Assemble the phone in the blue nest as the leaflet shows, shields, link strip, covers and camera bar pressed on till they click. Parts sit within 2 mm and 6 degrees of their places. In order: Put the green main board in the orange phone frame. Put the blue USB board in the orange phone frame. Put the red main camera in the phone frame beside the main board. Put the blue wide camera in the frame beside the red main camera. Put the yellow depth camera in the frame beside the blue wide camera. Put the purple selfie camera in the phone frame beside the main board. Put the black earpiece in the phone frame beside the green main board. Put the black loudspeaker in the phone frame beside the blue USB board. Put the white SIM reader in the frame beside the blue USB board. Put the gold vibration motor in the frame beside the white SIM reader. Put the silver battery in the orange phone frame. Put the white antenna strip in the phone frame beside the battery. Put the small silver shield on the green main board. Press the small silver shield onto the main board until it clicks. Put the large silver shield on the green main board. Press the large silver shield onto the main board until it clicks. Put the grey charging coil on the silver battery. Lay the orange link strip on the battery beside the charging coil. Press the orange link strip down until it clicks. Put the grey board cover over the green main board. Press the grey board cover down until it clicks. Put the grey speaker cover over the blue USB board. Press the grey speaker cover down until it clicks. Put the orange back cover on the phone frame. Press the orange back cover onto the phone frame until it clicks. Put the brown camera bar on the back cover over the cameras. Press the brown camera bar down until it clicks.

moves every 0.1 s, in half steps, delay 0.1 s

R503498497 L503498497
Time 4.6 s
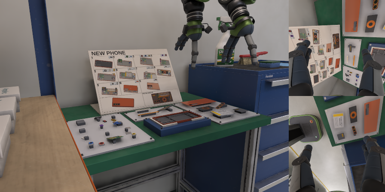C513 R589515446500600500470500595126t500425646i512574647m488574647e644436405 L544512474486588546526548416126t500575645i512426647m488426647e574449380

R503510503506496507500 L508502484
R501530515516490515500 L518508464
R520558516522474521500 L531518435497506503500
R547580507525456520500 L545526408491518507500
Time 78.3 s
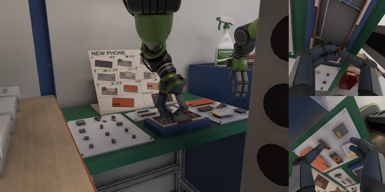C513 R594548460500600500495500400065t500458646i512540647m488540647e614464363 L523561416504600496567495426001t500510629i512490631m488493630e506473352

L501512498
L501510498
L501508498
L501506498
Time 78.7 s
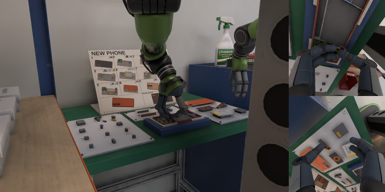C513 R594548460500600500495500400065t500458646i512540647m488540647e614464363 L523562416504600496568495427001t500510629i512490631m488493630e506473352

hold
hold
hold
Lt500499499i500502499
Lt500500499i500501500
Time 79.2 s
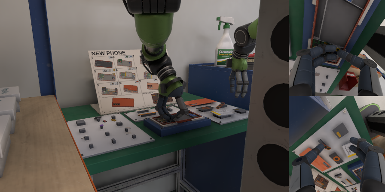C513 R594548460500600500495500400065t500458646i512540647m488540647e614464363 L523563416504600496568495427001t500510629i512490631m488493630e506473352

Lt500502500i500498500m500498500
Lt500503500i500497500m500497500
Lt500505500i500495500m500495500
Lt500508500i500491500m500491500
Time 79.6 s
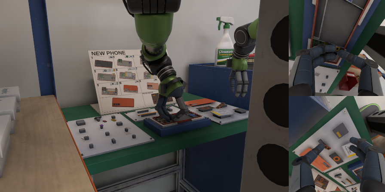C513 R594548460500600500495500400065t500458646i512540647m488540647e614464363 L523563416504600496568495427005t500512629i512489631m488491630e506473352

Lt500508500i500489499m500491500
Li500490500m500493501
Lt500505501i500497500
Lt500504501i500501500
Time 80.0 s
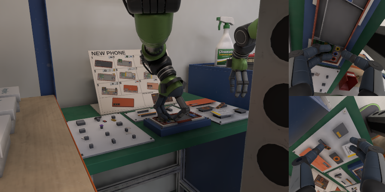C513 R594548460500600500495500400065t500458646i512540647m488540647e614464363 L523563416504600496568495427022t500519629i512478631m488482630e506473353

L501498498i500503500m500499500
L500494500
L500486500t500499500
L498480499
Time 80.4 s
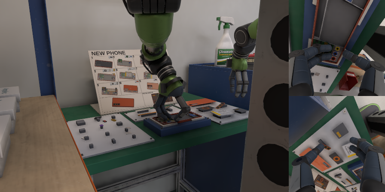C513 R594548460500600500495500400065t500458646i512540647m488540647e614464363 L523562416504600496568495427024t500522629i512480631m488481631e506473352

L499476497
L501474498
L501478498
L500484500
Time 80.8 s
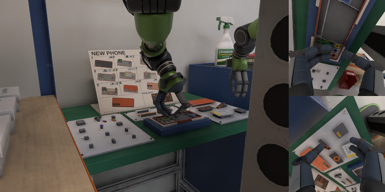C513 R594548460500600500495500400065t500458646i512540647m488540647e614464363 L523559416504600496568495427023t500521629i512481631m488481631e506473351

L500490500
hold
hold
hold
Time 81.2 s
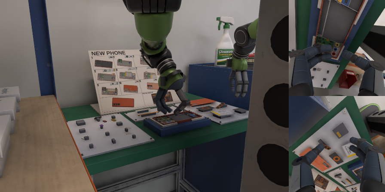C513 R594548460500600500495500400065t500458646i512540647m488540647e614464363 L523557416504600496568495427023t500521629i512481631m488481631e506473350

L477498498500502500500t500496500i500504500m500503500
L453498500502508501500t500498499i500501499m500501499
L427496500512526502500t500497500i500503500m500503500
L413496499524546505500i500501500m500501500
L411496499527566508500t500498500i500502500m500502500
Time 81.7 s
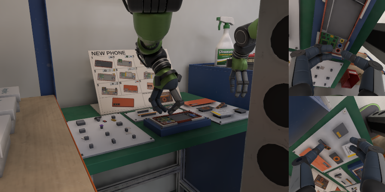C513 R594548460500600500495500400065t500458646i512540647m488540647e614464363 L517557416503600498564496424018t500518629i512483630m488483630e506473350

L413496497526580512500t500499500i500501500m500501500
L422496498517588517500
L425498500507592520500
L428498503497592520500
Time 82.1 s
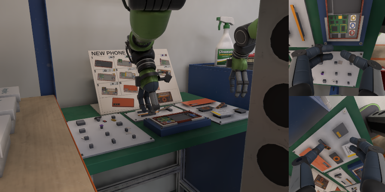C513 R594548460500600500495500400065t500458646i512540647m488540647e614464363 L502556417501599511529511405015t500516629i512484630m488484630e507473346

L430500504487592517500
L431500506477592511500
L430502506472592507500
L421500505474592505500
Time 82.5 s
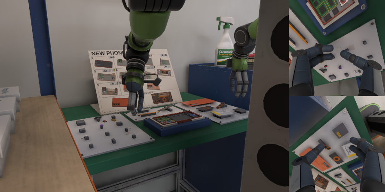C513 R594548460500600500495500400065t500458646i512540647m488540647e614464363 L491557417498600508477507403015t500516629i512484630m488484630e506473349

L411500503481590506500
L401498503490576505500
L397498502494556504500
L406498501499534504500
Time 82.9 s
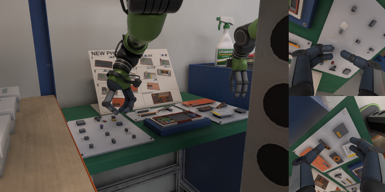C513 R594548460500600500495500400065t500458646i512540647m488540647e614464363 L477557418497600497434496425015t500516629i512484630m488484630e506473353

L425498502
L452504501
L477510500
L494510500
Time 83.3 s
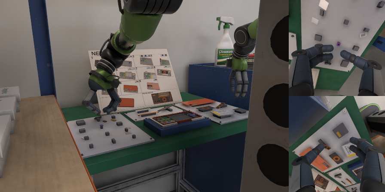C513 R594548460500600500495500400065t500458646i512540647m488540647e614464363 L464557418496600497423495436015t500516629i512484630m488484630e505473354

L500508500
L500504500
hold
hold
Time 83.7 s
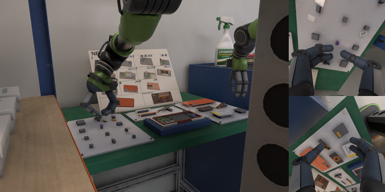C513 R594548460500600500495500400065t500458646i512540647m488540647e614464363 L463558418495600497423494436015t500516629i512484630m488484630e505473355

hold
L501518498
L501534498499498497500
L499542497
L498536499
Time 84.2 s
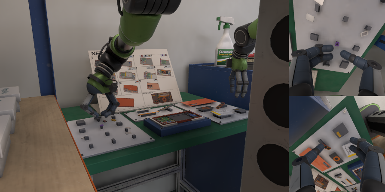C513 R594548460500600500495500400065t500458646i512540647m488540647e614464363 L463561418496600497423494436015t500516629i512484630m488484630e504473356

L498526499
L500516500
L501510498
hold
